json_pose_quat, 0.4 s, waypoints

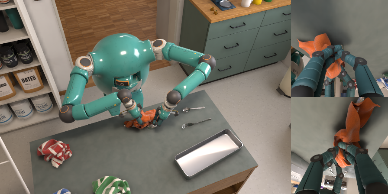R 445 -8 915, 12 32 -94, -99 0 -13, 0, tips 0 -6 146, 12 5 147, -12 3 146. L 473 72 906, -12 -33 -94, 93 -38 1, 0, tips 0 2 145, 12 -2 146, -12 -2 147. Base. Camera 1253 -253 2101, -62 21 -76, 33 95 -1
{"right": {"position": [0.445, -0.008, 0.915], "rotation": [0.159, -0.703, 0.690, 0.069], "gripper": 0.000, "thumb": [0.000, -0.006, 0.146], "index": [0.012, 0.005, 0.147], "middle": [-0.012, 0.003, 0.146]}, "left": {"position": [0.473, 0.072, 0.906], "rotation": [0.104, 0.817, 0.549, -0.144], "gripper": 0.000, "thumb": [0.000, 0.002, 0.145], "index": [0.012, -0.002, 0.146], "middle": [-0.012, -0.002, 0.147]}, "base": [0.000, 0.000, 0.000]}

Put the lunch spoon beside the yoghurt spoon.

{"right": {"position": [0.445, -0.008, 0.916], "rotation": [0.160, -0.708, 0.684, 0.072], "thumb": [0.000, 0.027, 0.122], "index": [0.012, -0.023, 0.130], "middle": [-0.012, -0.020, 0.132]}, "left": {"position": [0.471, 0.072, 0.907], "thumb": [0.000, -0.010, 0.139], "index": [0.012, 0.007, 0.142], "middle": [-0.012, 0.010, 0.142]}}
